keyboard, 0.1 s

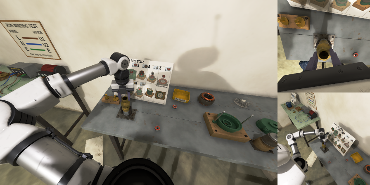R -81 385 384, 0 100 0, 99 0 10, 38. Base. Camera 528, 0 66 75, 100 0 0

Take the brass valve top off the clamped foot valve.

> r1 q13 x38
